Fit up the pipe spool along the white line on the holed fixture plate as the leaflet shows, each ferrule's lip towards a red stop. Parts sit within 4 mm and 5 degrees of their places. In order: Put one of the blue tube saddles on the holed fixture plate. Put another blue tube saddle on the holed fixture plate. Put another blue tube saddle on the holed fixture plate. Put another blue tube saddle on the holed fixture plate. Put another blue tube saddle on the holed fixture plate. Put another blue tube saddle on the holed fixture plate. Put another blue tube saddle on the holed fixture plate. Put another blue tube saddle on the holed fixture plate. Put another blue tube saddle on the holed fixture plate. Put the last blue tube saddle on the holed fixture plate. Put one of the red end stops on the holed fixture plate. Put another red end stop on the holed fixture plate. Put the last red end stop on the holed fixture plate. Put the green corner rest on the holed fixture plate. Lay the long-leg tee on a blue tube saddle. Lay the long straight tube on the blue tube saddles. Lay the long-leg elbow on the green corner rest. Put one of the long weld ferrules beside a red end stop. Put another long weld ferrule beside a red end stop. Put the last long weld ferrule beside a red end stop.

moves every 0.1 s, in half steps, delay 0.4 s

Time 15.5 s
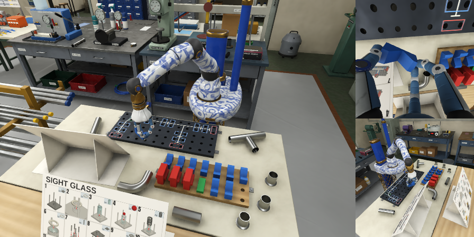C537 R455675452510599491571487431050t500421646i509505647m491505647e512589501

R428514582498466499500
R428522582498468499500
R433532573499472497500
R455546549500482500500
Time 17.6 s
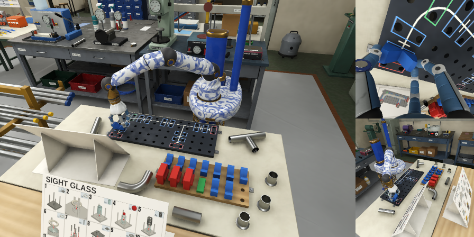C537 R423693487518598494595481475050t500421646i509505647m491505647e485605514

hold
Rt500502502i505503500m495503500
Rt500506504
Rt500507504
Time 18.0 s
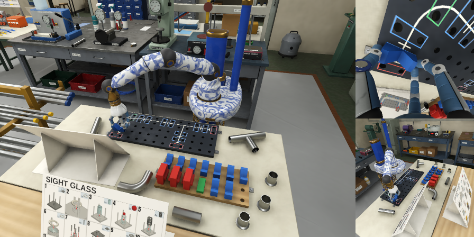C537 R423695487518598494595481475050t500421646i509505647m491505647e485605514

Ri505501500m495501500
Rt500501501i506501499m494501499
Rt500496499i506500499m494500499
Rt500492497i502501500m498501500
Rt500487494i500501501m500501501
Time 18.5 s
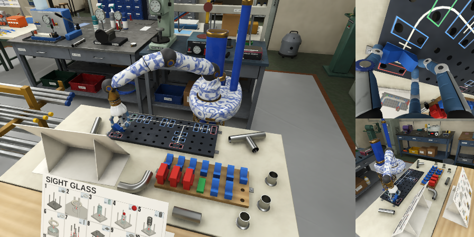C537 R423694487517598494595482475056t500422648i513509648m487508647e485605514

Rt500485492
Rt500496498
Rt500506503
Rt500510505i500500499m499500499
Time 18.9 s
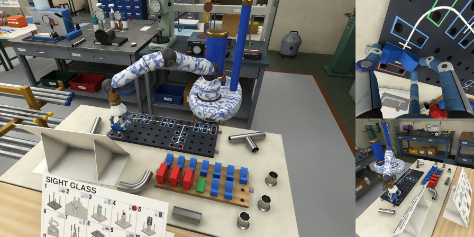C537 R423695487518598494595481475067t500415646i518509647m482509647e485605514

R500496500t500509504
R500470500i501501499
R506444496500502500500
R529438479501512503500e538458488
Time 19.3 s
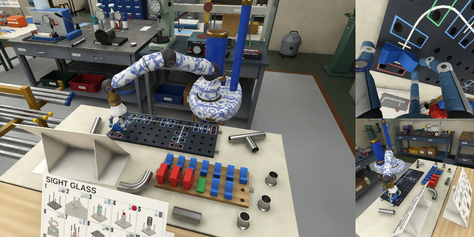C537 R423695487518598494595481475070t500411643i517510648m483510648e485605514

R554444456503522504500
R573458436504532505500
R580474431506536505500
R582484432506538505500
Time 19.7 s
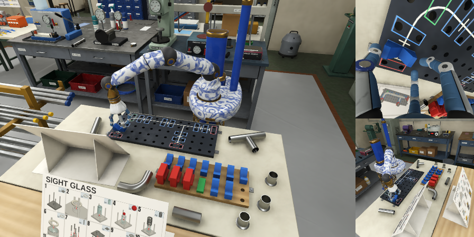C537 R424687486518598493595481474066t500417646i518510646m482510647e489600513

R579488435504538506500
R575490437504538506500
R574490439504538506500e568480472
R571492440502540505500e566486473
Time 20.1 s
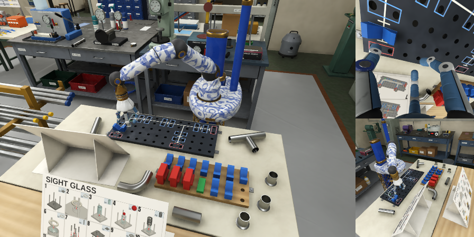C537 R439680473512599494587487452067t500418646i518511646m482510647e504589507

R570494442502540505500
R570496442502538505500
R570496442501538507500
R570496442499540506500
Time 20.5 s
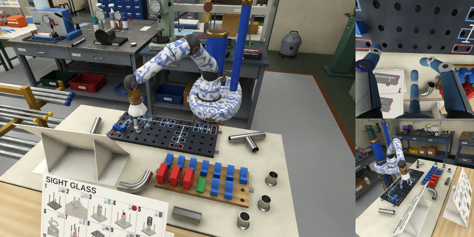C537 R455678460505600494570492429067t500418646i518511646m482510647e519584502

R568496443499540506500
R570498442499538506500
R571498440496538507500
R574498439496538507500e564516477
